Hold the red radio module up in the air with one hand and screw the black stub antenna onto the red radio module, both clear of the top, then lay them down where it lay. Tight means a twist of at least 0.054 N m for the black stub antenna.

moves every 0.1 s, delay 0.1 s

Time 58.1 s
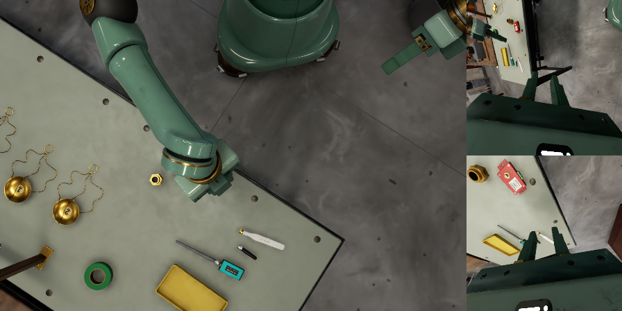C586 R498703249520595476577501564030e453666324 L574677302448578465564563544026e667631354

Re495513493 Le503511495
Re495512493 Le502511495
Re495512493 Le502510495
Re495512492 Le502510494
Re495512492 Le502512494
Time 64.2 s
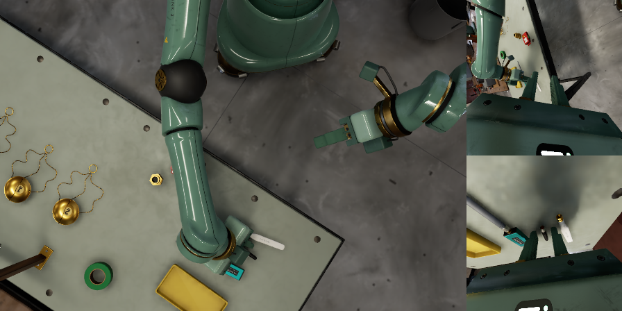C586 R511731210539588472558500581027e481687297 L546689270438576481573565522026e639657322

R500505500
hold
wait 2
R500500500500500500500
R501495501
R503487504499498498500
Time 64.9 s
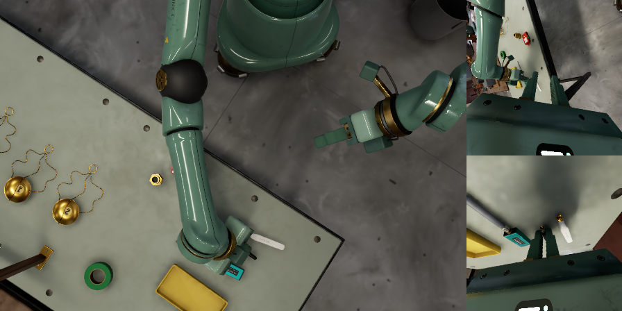C586 R511731211538588472558500581008e481687297 L546689270438576481573565523026e639657322

R505480510498495496500
R508481517496492493500
R511484522495490491500
R513485526495487489500
R514485527495486488500
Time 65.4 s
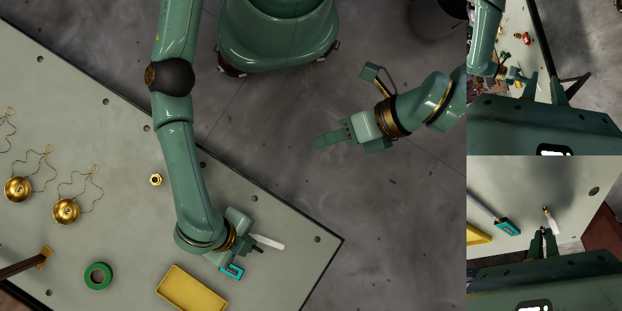C586 R514724216548583472550501586008e474693301 L546689270438576481573565523026e639657322

R514486528496486488500
R514486528497487488500
R514485529497487487500
R514485529497486487500
R513485529497486487500
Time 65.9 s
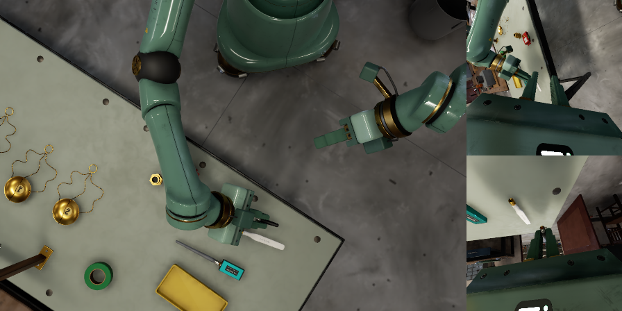C586 R522716231569569479529500596008e466701308 L546689270438576481573565523026e639657322

R513485529498486487500
R513485530499486487500
R513485530500486487500
R513484530500486486500
R513485530500487486500
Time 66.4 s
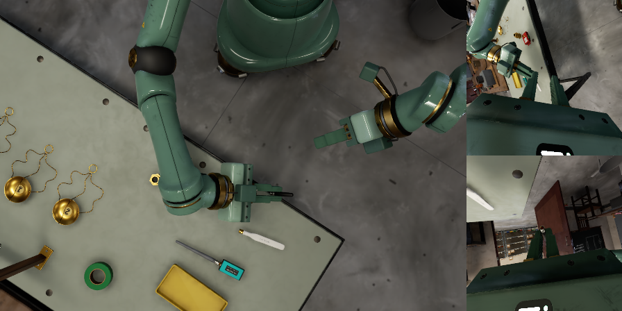C586 R528709246586552496504500600008e464706313 L546689270438576481573565523026e639657322

R512485530501486487500
R512485530502486487500
R511484529502487488500
R510486527502488489500
R507490520502491492500
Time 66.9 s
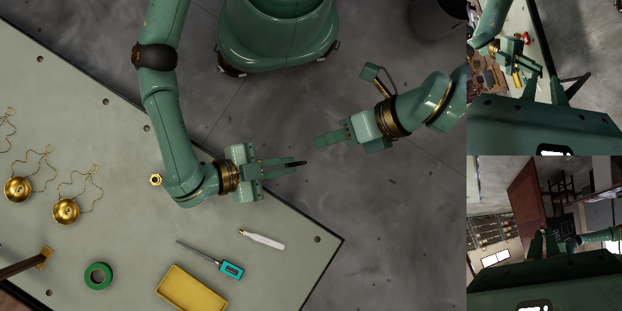C586 R535702261593531518481500598008e464709316 L546689270438576481573565523026e639657322

R505493512501494494500
R503496507
R501498504500498498500
R500499503
hold
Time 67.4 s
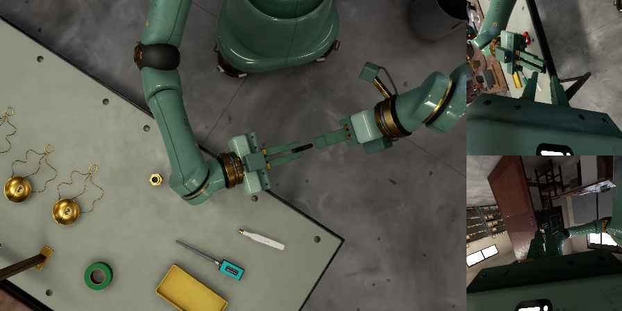C586 R537699267594522528471501596008e465711317 L546689270438576481573565523026e639657322

hold
R500499500
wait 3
L498502500
L495505500
L492509499
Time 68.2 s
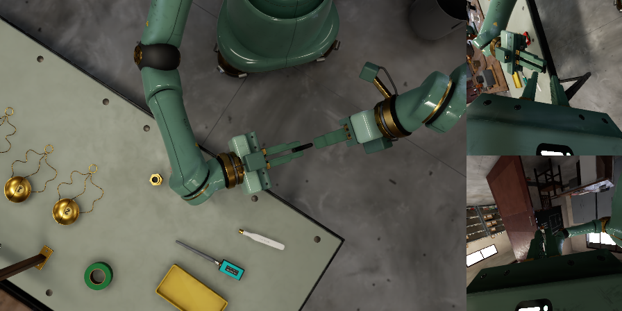C586 R537699267593522528471501596008e465711316 L546690270438576481573565523026e639657322

L491511499500500499500
L490512498
L491511498
L493508498
L495506499
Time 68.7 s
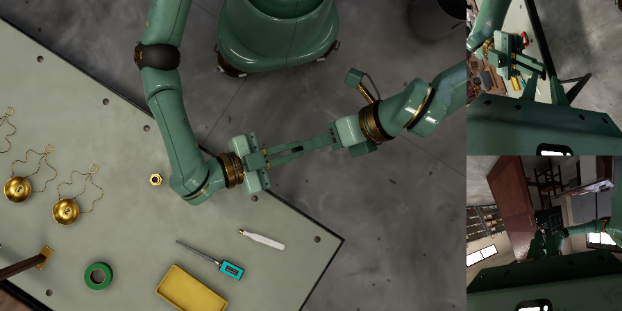C586 R537699267593522528471501596008e465711316 L541695269439577481573564523026e634660320

L497503500
hold
hold
L500500501499500500474
hold
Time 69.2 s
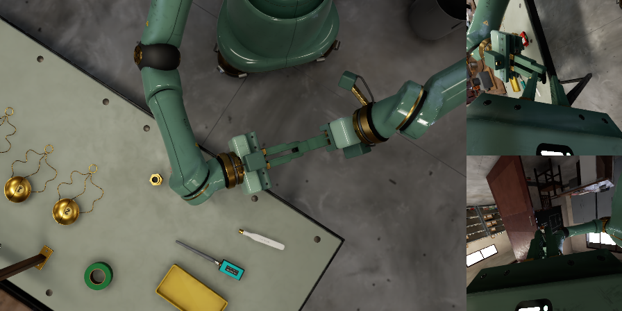C586 R537699267593522528471501596008e465711316 L540697268439577481573564522026e633661320

hold
hold
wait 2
R500499501500500500515
hold
hold
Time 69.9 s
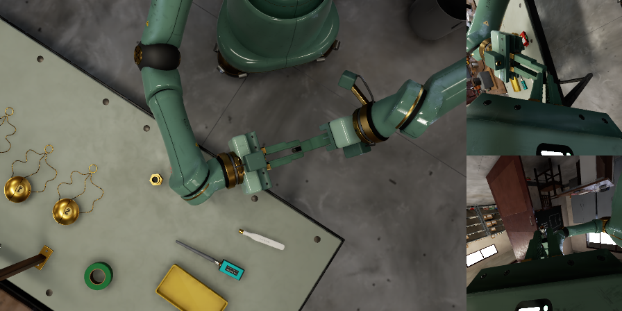C586 R537699267594522528471501596023e465711317 L540697268438576481573564522007e633661320

hold
R497500500 L501497501
R492500498 L502495501
R486500496500501500503e496498500 L503489502500500502500
R480501494500502501500e493497501 L502481504500500504500
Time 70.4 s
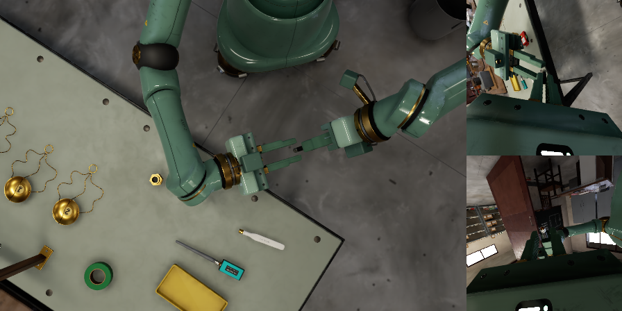C586 R535699266594522528471501596023e465710317 L540696268438576481573565522007e634660320

R478502494500505502500 L498471506499501507500
R479502494500509502500 L493463506499502509500
R483503495500513502500 L489458506499502512500
R486503496500517503500 L488454507498502513500
R489503497500518504500 L488455507498502513500
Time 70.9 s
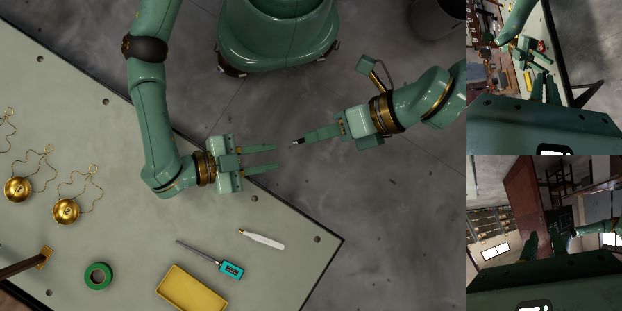C586 R525700263596525513486500599026e459711321 L538679271427566481563575520007e637658321

R489503498500519504503 L488456507498502513500
R489503497500519504500 L490464506499502511500
R488503497500520504500e493513524 L492473504499502508500
R488503497501519504500e495512524 L495484502510494508500
R488503498501519503500 L498493501529482509500
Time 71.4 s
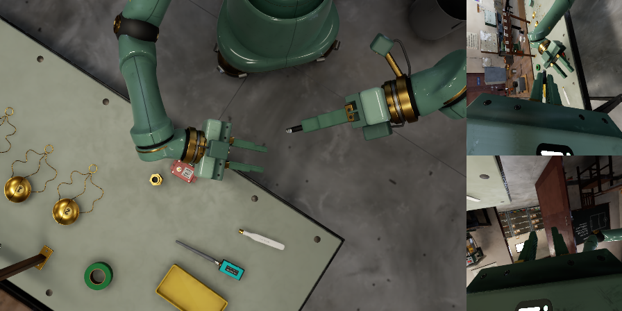C586 R519702262592532480521500598029e453717334 L533660274416551482548586518007e636657321

R487502498501519503504 L500498501542474510500
R487503498502519504500 L500499501548472511500
R487503498502519504500 L500500501549471512500
R487502498502519503500e500508516 L500500500549471511500
R487502499502519503505e503508515 L501500501547471511500
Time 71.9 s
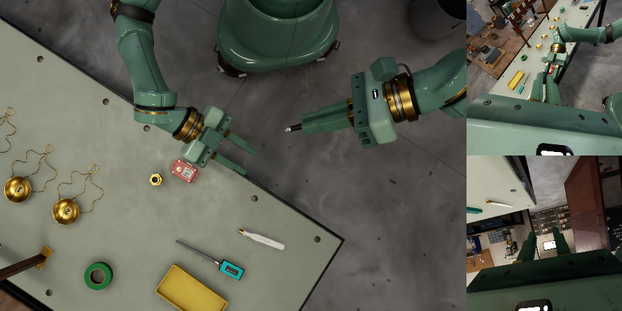C586 R513703260578538451553500585033e450721344 L532660274415550482508546588007e636658321

R486503499503519503500e504507513 L500499501548471511500
R486503499503519503503 L500499501548471511500
R486503499503519503500 L500500500548472511500
R487504499503519503503 L500500500548471511500
R487504500503519503500 L500500501549471511500
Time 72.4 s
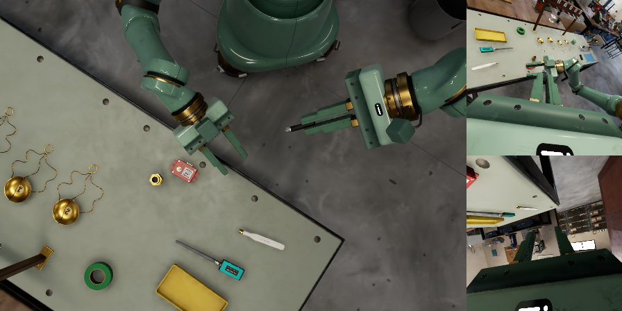C586 R505705260555544429579500561044e452724351 L532660274415550482459461582007e636658321

R486505501503519503504e513509503 L500499501549471511500
R486505501504519502500e515509501 L500499501549471511500
R486505501504519502504e516508499 L500499501549471511500
R486505501504519502500e517508498 L500499501549471511500
R486507501504519501504 L500500501549471511500
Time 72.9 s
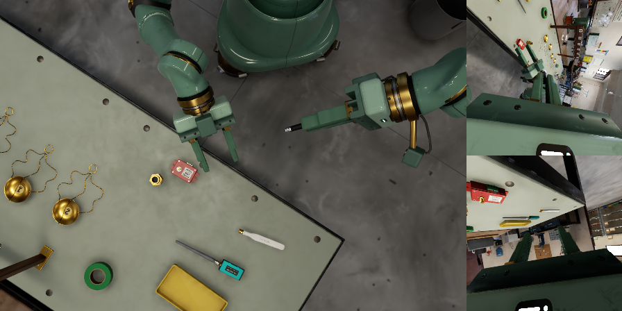C586 R498707260527550418595500531052e458728352 L532659274416551482450414494007e636658321

R486508501504519501500 L500500500548471511500
R486507502504519501505 L500500500538477509500
R487507503504519501500 L500500501520488505500
R487509503504519501505
R487510503505518501500
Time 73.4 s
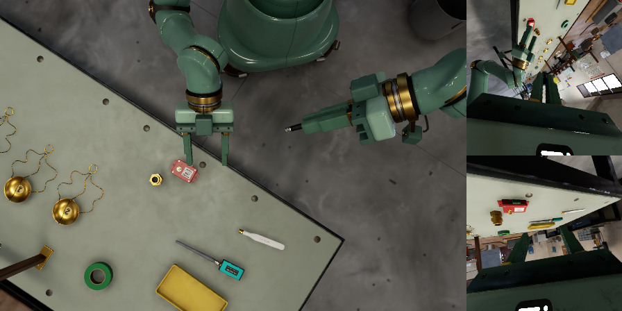C586 R490711260497556417600499496066e468732351 L533660274415550482475433430007e635659321

R486510503505519500505
R486510503504519499500 L500499501500500500500
R487510504504519499503
R488510504504518500500
R491508503503514500500
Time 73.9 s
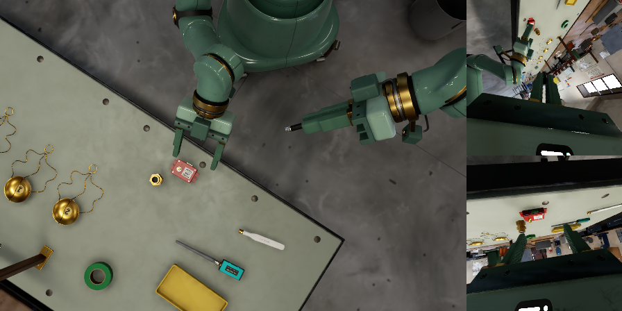C586 R483717262471562427593499463074e482735349 L533660274415550482475433430007e635659321

R493505502502510500500
R496503502501506500500
R498501502
R499500501500501500500
hold
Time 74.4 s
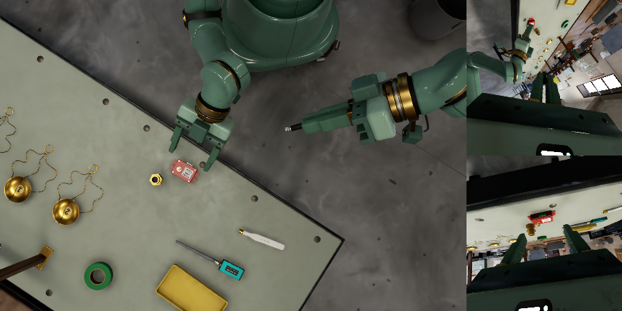C586 R480719263462564433587500451074e487736348 L533660274415550482475433430007e635659321

R500500500
hold
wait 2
R498504498500501500495
R496509495500501500493e489499501
R494515493
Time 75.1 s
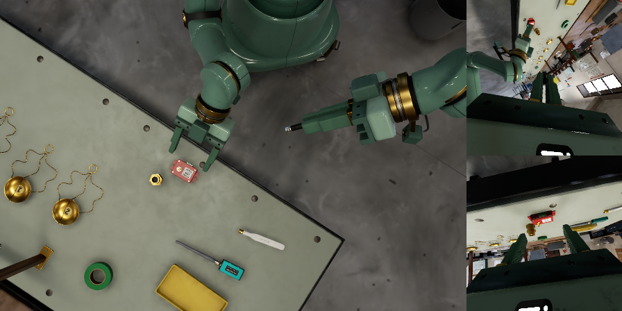C586 R480720262462564433587500450069e487736348 L533660274415550482475433430007e635659321

R493517492500501500500
R494515492
R495512493
R497509496
R498505498
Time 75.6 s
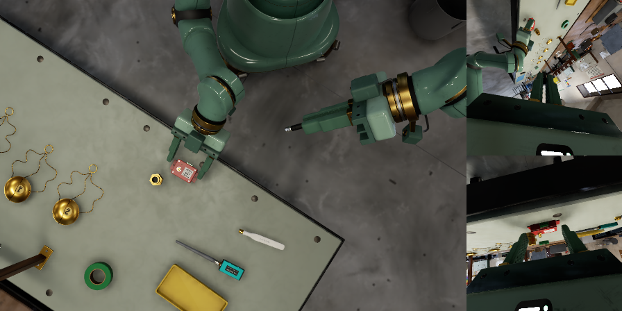C586 R477728258461564434586500449067e481735350 L533660274415550482475433430007e635659321

R500502499
R500500499
hold
hold
R500499501500500500460
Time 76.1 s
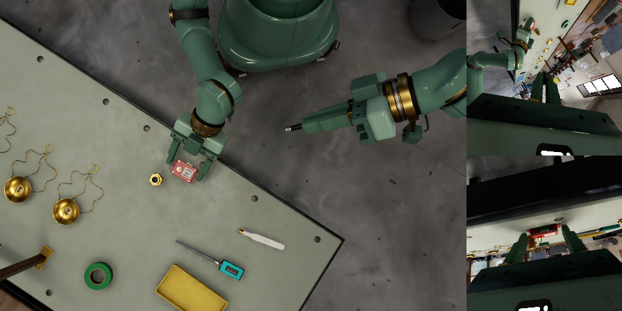C586 R476729257461564434586500449067e480735350 L533660274415550482475433430007e635659321

R500499501500500500460
R500500501500500500460
R500500501500500500490
R500500500500500500490
R500500500500500500490
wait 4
R500495500
R501488501
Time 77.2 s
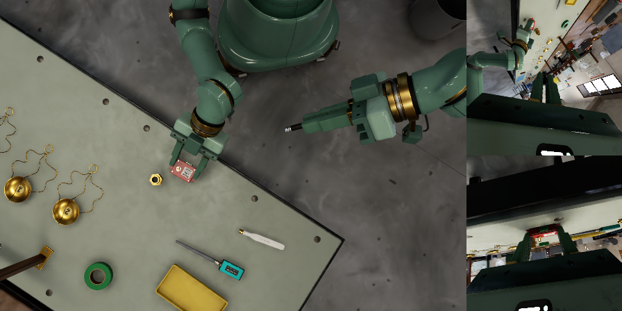C586 R476729257461564434586500449049e480735350 L533660274415550482475433430007e635659321

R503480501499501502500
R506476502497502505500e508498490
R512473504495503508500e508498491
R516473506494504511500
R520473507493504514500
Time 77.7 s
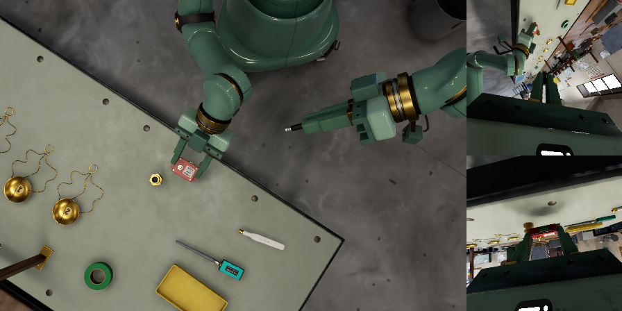C586 R479720258455559433585504447049e484734346 L533660274415550482475433430007e635659321

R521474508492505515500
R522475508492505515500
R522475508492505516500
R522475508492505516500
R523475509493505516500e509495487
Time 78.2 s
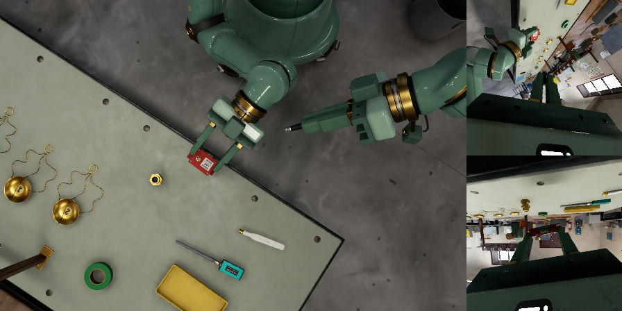C586 R490707262437536432577517438049e490733342 L533660274415550482475433430007e635659321

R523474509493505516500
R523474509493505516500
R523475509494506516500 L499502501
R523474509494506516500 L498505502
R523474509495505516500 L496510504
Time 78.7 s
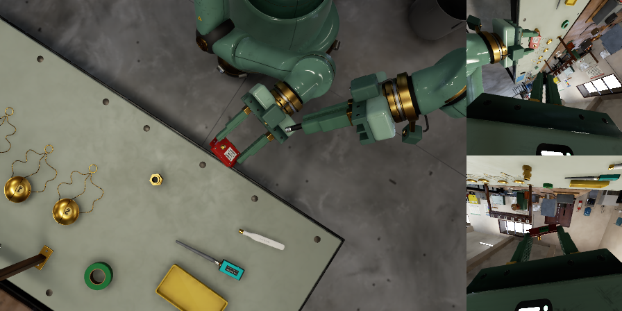C586 R502694267423508436563530428049e496731336 L532660274415550482475433430007e635660321

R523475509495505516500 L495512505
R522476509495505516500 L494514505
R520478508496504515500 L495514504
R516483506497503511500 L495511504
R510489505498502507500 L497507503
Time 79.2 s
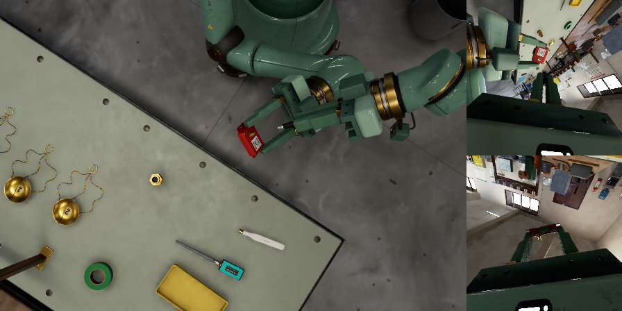C586 R514682271420480444546539420049e502726329 L530666276415550482475433430007e635663321

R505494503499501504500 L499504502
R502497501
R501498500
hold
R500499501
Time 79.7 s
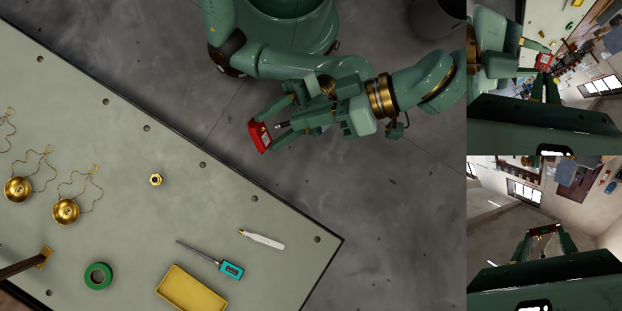C586 R517679272420474446541541419049e503725327 L529669276415550482475433430007e635665321

hold
hold
L497500500502502498500
L494501499504504495500
L492502499505505494500
L492503499505505494500
